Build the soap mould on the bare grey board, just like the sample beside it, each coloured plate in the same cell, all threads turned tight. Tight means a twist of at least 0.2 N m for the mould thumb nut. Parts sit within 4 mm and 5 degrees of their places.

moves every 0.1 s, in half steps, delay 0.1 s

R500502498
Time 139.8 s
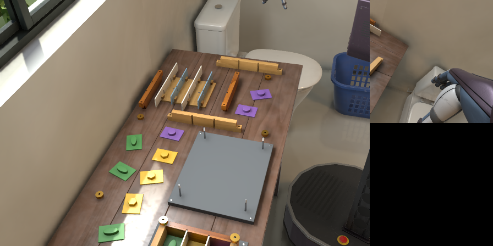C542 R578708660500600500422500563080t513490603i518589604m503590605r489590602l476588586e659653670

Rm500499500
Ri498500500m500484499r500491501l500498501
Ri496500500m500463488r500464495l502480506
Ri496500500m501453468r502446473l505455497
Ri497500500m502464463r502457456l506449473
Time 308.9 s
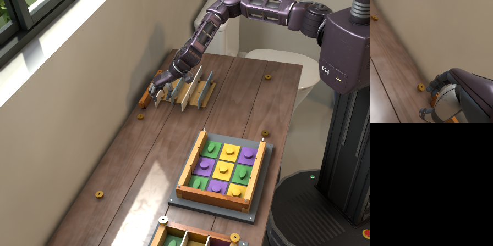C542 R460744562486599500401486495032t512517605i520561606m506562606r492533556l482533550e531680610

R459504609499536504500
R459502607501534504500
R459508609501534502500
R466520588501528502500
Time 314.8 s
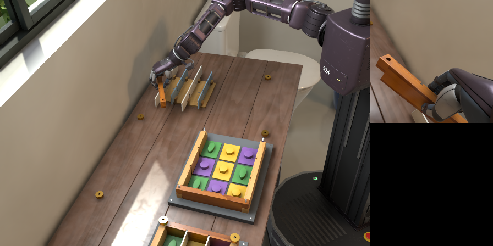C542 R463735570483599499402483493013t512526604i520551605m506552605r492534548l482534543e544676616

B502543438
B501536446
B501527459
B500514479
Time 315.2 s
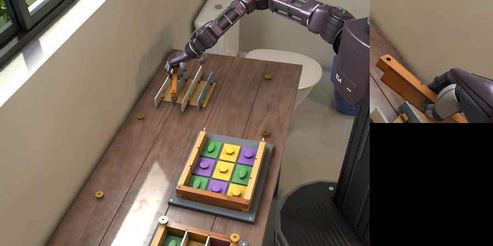C542 R476734580483598502402483508013t512526604i520551605m506552605r492534548l482534543e560676615

hold
R500502500t503516495r500501499l500501499
hold
hold
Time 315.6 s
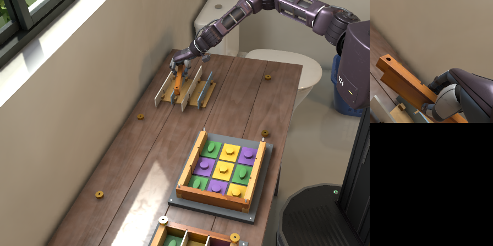C542 R478735584483599502402483512013t513526604i520551605m506552605r492534548l482535543e564677614

hold
R506476491500498500500r499501500
R512458484500492500500
R531460456500474500500
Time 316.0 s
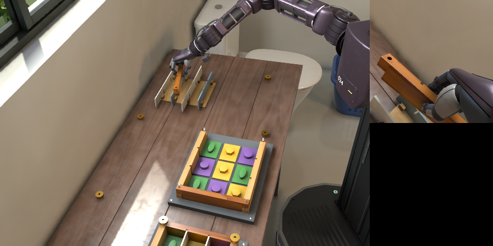C542 R479734583483599502402483511013t513525604i520551605m506552605r492535547l482535542e564676615

R554482425500458500500
R567500405500448498500
R568510399500444498500e509492506
R566514399500444498500e502490500
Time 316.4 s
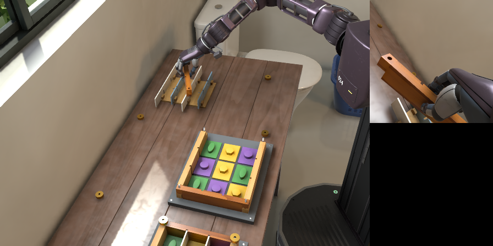C542 R487729571483599498402483487013t513525604i520551605m506551605r491536547l482535542e567675617

R568514397500444500500e495492495
R568516397500444498500e488492489
R568516399500442498500e480490481
R568516399500442498500e477494478
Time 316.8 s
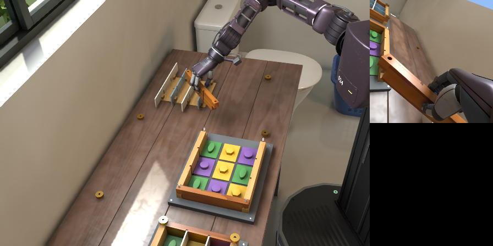C542 R500731551486599493414484451013t513525604i520551605m506551605r491536547l482535542e566674616

R568514397500442498500e472496472
R568514397500444500500e464492460
R568516397500444500500e460488453
R563520404500448500500t501516495m499494498e459486449
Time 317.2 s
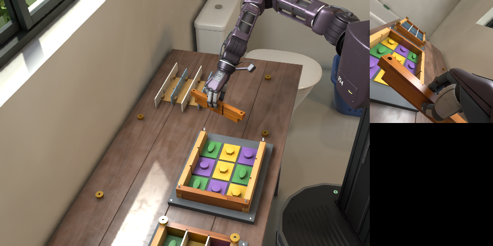C542 R513734531490599489439485422013t513525604i520551605m506551605r491536547l482535542e560673610

R555522417500454498500
R539528444500470498500
R522532468500484500500
R512528486
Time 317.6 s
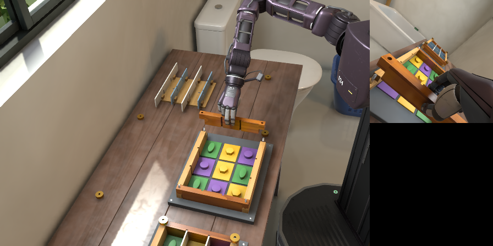C542 R523738514495599487466486407013t513526604i520551605m505552605r491536547l482535542e552672600

R505518495500498500500
R502510499
R502508499
hold
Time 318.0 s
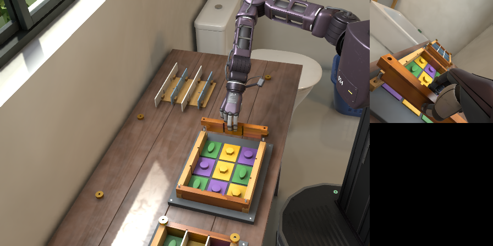C542 R525742513495599487468486406013t513526604i520551605m505552605r491536547l482535542e551675598

hold
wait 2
R500502498501502502500
hold
R502502499501502502500
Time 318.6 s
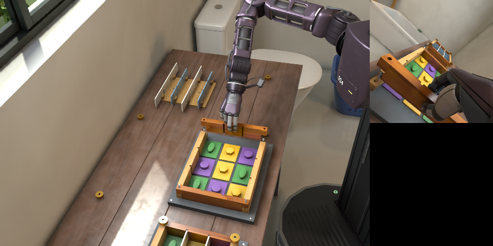C542 R524742513494599487468486406013t513526604i520551605m505552605r491536547l482535542e551676598

hold
R503502497502500500500
R503502497
hold
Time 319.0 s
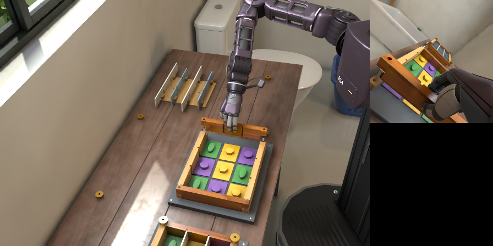C542 R524742513494599488467486406013t513526604i520551605m505552605r491536547l482535542e551676598

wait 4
R502502499
hold
hold
R502514499
R504524499
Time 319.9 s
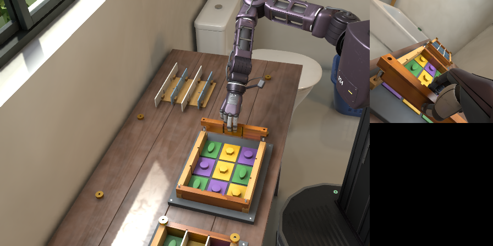C542 R524743513494599488468487406013t513526604i520551605m505552605r491536547l482535542e550676598

R502526499
R502518499
R502514499
R502512499
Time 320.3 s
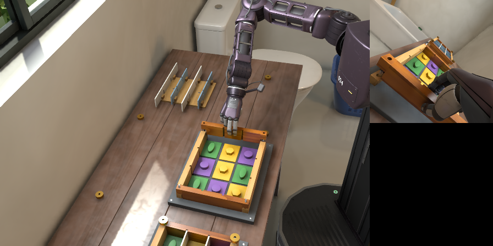C542 R524747513494599488468487406013t513526604i520551605m505552605r491536547l482535542e550679598

hold
hold
hold
R504506499
R504512501
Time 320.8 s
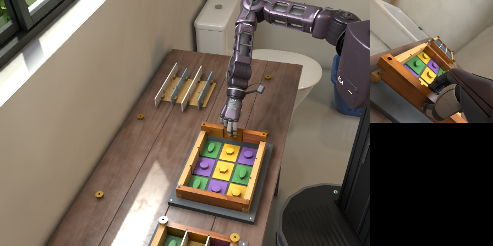C542 R524748513494599488468487406013t513526604i520551605m505552605r491536547l482535542e550680598

R504522501
R502530499
R502532499
R502524499
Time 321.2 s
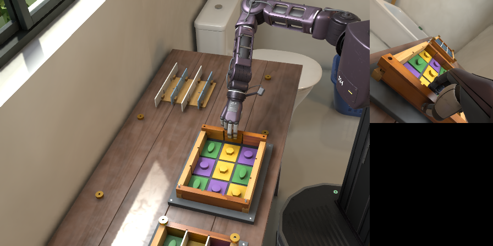C542 R525752513494599488468487406013t513526604i520551605m505552605r491536547l482535542e550683598

R502512499
hold
hold
R502504499t501512496i498493498m500495498
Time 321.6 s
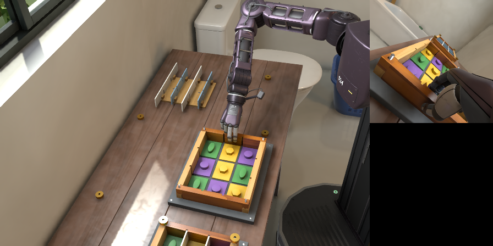C542 R525755513494599488468487406014t512526604i519552605m505552605r491536547l482535542e550685598

Rt500504499i499498499m500498499
Rt500499500i500501500m500501500
Rt500497500i501503500m500503500
Rt500495500i501505500m500505500
Rt500494500i500507500m500507500r500500503l500499503
Rt500496500i500505500m500505500r500499503l500499502
Rm500502500r500498506l501498505
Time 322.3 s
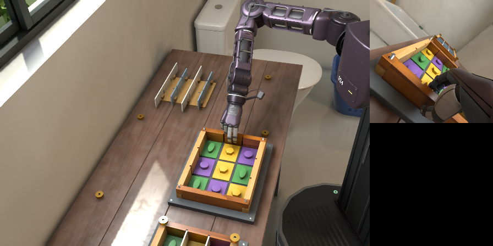C542 R525755514494599488468487406026t512520604i520558605m505559605r491535549l482535544e550685598

R502496499l500499502
R502470499r500500503l501498503
R501444504500506500500r500500502l501499502e509452513
R492438533500522500500e527458540
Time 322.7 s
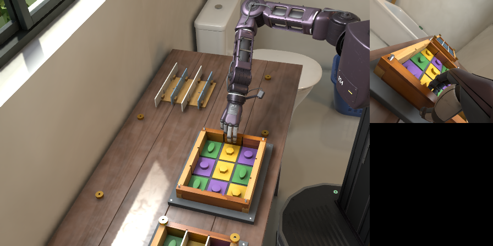C542 R524751514494599488467486406028t512519604i520560605m505560605r491534554l482532548e550681599

R484452566500540500500r500500502l500500501
R475474593500554500500l500500501
R471492600500560500500
R470502604500564498500
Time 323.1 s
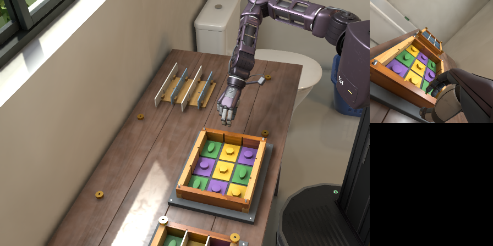C542 R521743528491599490442486419028t512519604i520560605m505560605r491534555l482532549e561682612

R471504602500564500500l500501501
R471504602500562500500
R468502603500564500500
R468502603500564500500e540496530
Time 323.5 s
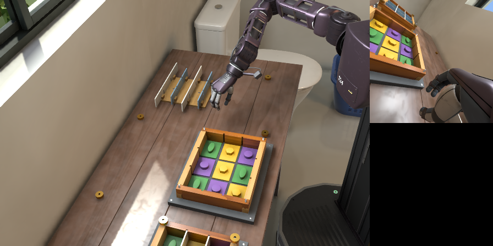C542 R514743549488599494414486452028t512519604i520560605m505560605r491534556l482533550e572685621

R469504601500564500500
R469504601500564500500
R468504603500564500500
R468506603502562500500
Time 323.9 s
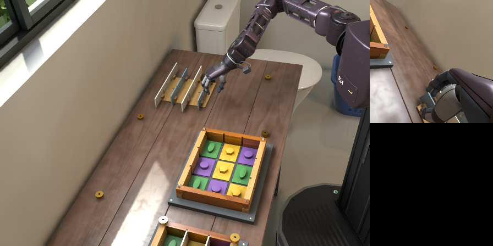C542 R509743567486599498402486488028t512519604i520560605m505560605r491534556l482533550e576685624

R470510598502560500500
R479528569502544500500
R488542540500526500500
R494534515500510500500
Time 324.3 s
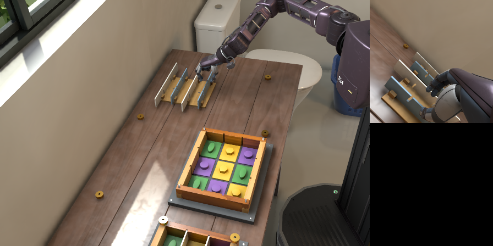C542 R503746587487599504405486528028t512519604i520560605m505560605r491534556l482533550e577687624

hold
hold
R503502497
hold
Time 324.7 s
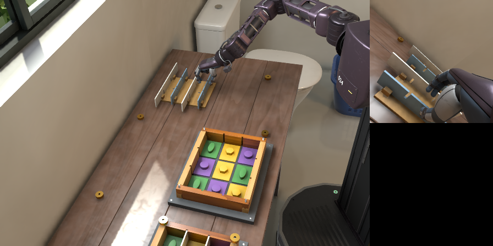C542 R503749589487599504406486531028t512519604i520560605m505560605r491534556l482533550e577687624

R500516498t500504500i500495500m500495500
R501538496e489502493
R501550496
R501546496i499500500m500499500
